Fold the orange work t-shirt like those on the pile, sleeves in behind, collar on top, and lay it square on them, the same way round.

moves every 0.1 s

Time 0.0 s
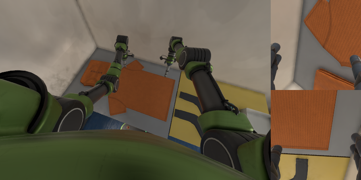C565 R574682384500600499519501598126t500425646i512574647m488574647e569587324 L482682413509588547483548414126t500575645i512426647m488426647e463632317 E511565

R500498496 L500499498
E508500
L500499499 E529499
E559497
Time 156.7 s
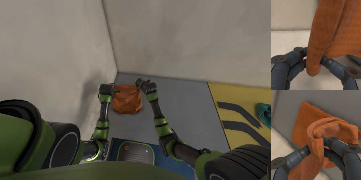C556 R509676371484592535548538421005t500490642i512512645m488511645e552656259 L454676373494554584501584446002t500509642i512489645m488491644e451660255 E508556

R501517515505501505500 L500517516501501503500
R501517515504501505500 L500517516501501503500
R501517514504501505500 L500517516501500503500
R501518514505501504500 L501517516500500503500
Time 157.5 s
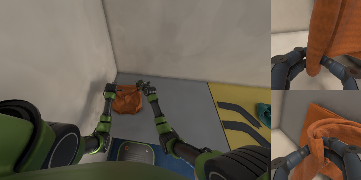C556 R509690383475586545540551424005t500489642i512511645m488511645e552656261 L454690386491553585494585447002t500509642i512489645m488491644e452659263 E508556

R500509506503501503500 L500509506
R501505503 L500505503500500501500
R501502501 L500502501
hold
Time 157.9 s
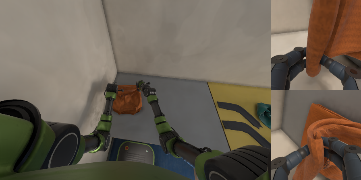C556 R509693385474584547539554425005t500489643i512511645m488511645e552656262 L454693388490552585493585447002t500509642i512489645m488491644e452659264 E508556

hold
hold
L501499499
hold
hold
hold
hold
hold
hold
L500499499
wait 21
L500498499
Re500504501 Le500504502
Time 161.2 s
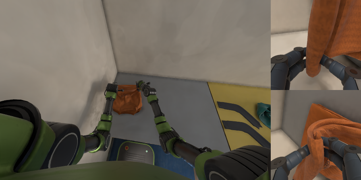C556 R509693386474584547538554425005t500489643i512511645m488511645e552656262 L454693388490552585493585447002t500509642i512489645m488491644e452659264 E508556

R500498499e500508501 Le500508503
Re500512502 Le500512503
Re500515502 Le501515504
Re500517502 Le501517504
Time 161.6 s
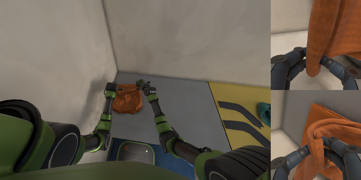C556 R509690386474584547539554425005t500489643i512511645m488511645e552656262 L454690388490552585493585447002t500509642i512489645m488491644e452660265 E508556

Re499519502 Le501519505
Re499521503 Le501521506
Re499522504 Le501522507
Re499523504 Le501523508
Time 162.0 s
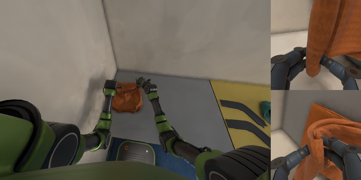C556 R509682386474584547538554425005t500489643i512511645m488511645e552656263 L454682388490552585493585447002t500509642i512489645m488491644e452660267 E508556

Re499523505 Le501523508
Re499523505 Le501523509
Re499522506 Le501523510
Re498522507 Le501522510
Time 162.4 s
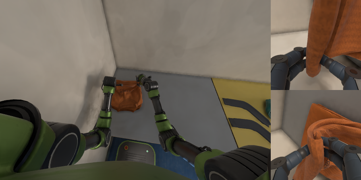C556 R509673386474584547538554425005t500489643i512511645m488511645e552656264 L454673388490552585493585447002t500509642i512489645m488491644e452659269 E508556

Re498522507 Le501522510
Re498521507 Le501521511
Re498518507 Le501519510
Re499515506 Le501516509
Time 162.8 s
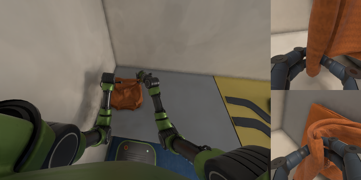C556 R509663386474584547538554425005t500489643i512511645m488511645e551654267 L454664388490552585493585447002t500509642i512489645m488491644e453657273 E508556

R501500499e499512505 Le501512508
Re499510504 L501500499e501510506
Le501507504
hold
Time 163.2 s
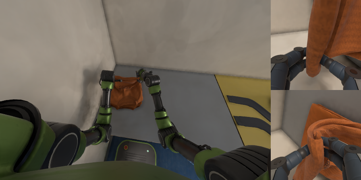C556 R509659386474584547539554425005t500489643i512511645m488511645e551654268 L454659388490552585493585447002t500509642i512489645m488491644e453657275 E508556

hold
hold
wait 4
R500501500 L500500500
R500502502 L500502502
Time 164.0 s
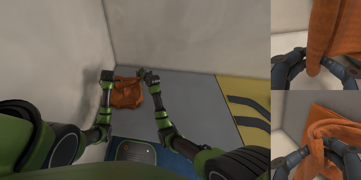C556 R509659386474584547539554425005t500489643i512511645m488511645e551653268 L454659388490552585493585447002t500509642i512489645m488491644e453657275 E508556

R500504505 L500504505499500501500
R500507508499501500500 L500507508498500501500
R501510511498501500500 L500509511497500500500
R501512513497501500500 L500512513496500500500
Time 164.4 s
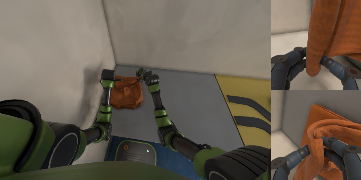C556 R509661388474585547538553425005t500489643i512511645m488511645e550652270 L454661391490553584493584446002t500509642i512489645m488491644e453656278 E508556

R500512514497502499500 L500513514495499500500
R500513513497502499500 L500513514494499501500
R500513513497502499500 L500513514493499501500
R501514513496502499500 L500513514493499500500
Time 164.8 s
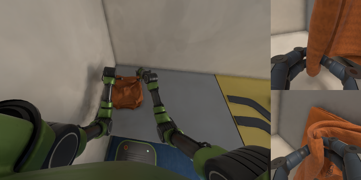C556 R509667394476587543537549421005t500489642i512511645m488511645e549650275 L454667396488560579493579439002t500509642i512489645m488491644e454654284 E508556

R500513514495502499500 L500513513492499500500
R500513513495502499500 L500513513492499500500
R500514513495502499500 L501513513491500501500
R501515512495502499500 L501513513491499501500
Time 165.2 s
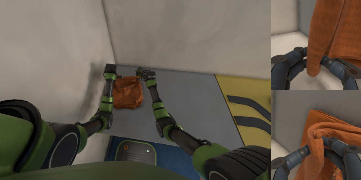C556 R509672399478590538536543417005t500489642i512511645m488511645e548647281 L454672402487568573494572431002t500509642i512489645m488491644e454650292 E508556

R501514513495502499500 L501514512492499500500
R501514512494502498500 L500514512492499500500
R500514512494501498500 L500514512492499500500
R500514511494501498500 L500514512491499501500
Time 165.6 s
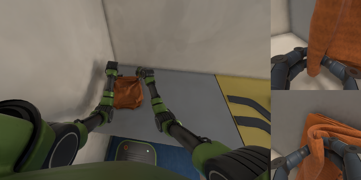C556 R509677403480593532535537414005t500489642i512511645m488511645e546642287 L454677406486574566494566425002t500509642i512489645m488491644e455645300 E508556

R500515511494501499500 L500515512491499501500
R500515511494501499500 L500515511490499501500
R500514510494501499500 L500513510489499500500
R500513509494501499500 L501512509489499500500
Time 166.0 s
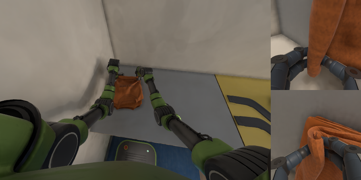C556 R509683408482595525535530411005t500490642i512512645m488511645e545637294 L454683410485581556495556417002t500509642i512489644m488491644e456639309 E508556

R501512508494501499500 L501510508489499500500
R501510506495501499500 L500509507489499500500
R501509505495501499500 L500508506489499500500
R500508504496501499500 L500507505491499500500
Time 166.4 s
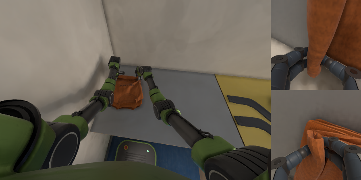C556 R509688411484597517534522408005t500490642i512512645m488511645e544630301 L454688414484589542496542409002t500509642i512490644m488491644e456629319 E508556

R500506503497501499500 L501505503493499500500
R500504501498501499500 L500503501
R501503499 L500501500498500500500
R501503499499500500500 L500500499
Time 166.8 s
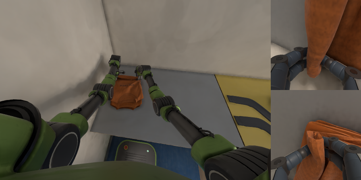C556 R509689412485598514533519408005t500490642i512512645m488511645e543627304 L454690415484592537497537407002t500509642i512490644m488491644e456622325 E508556

hold
hold
hold
hold
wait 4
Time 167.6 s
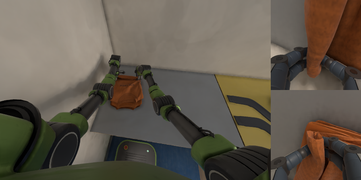C556 R509689413485598514533518407005t500490642i512512645m488511645e543626305 L454690415484592536497536407002t500509642i512490644m488491644e456622325 E508556

R500500498501500500500 L501497499
R500498498502500499500t500518491i500485493m500485493 L501495499501500500500t500483491i500514494m500513494
R499497498503501499500t500503499i500497499m500497499 L501495499502501500500t500498499i500502499m500500499
R499497499503501499500t500492502i500506501m500507501 L500496499503501500500t500509503i500493502m500491502
